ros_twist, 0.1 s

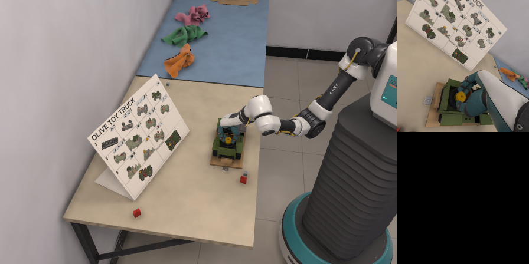R 497 -354 890, 0 1 -100, 42 -91 -1, 18, tips 14 29 124, 24 62 125, 6 63 124, -10 40 60, -21 39 55. Base. Camera 1146 373 1877, -41 -59 -70, -82 58 -1

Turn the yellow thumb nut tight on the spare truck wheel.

twist: {linear: {x: 0.000, y: 0.000, z: 0.000}, angular: {x: 0.00, y: 0.00, z: 0.00}}
gripper: {position: 0.021}
thumb: {thumb_x: -0.001, thumb_y: -0.022, thumb_z: 0.001}
index: {index_x: 0.000, index_y: 0.022, index_z: 0.001}
middle: {middle_x: 0.007, middle_y: 0.023, middle_z: 0.002}
ring: {ring_x: 0.000, ring_y: 0.000, ring_z: 0.000}
little: {little_x: 0.000, little_y: 0.000, little_z: 0.000}
cmd_vel: {linear: {x: 0.000, y: 0.000}, angular: {z: 0.00}}
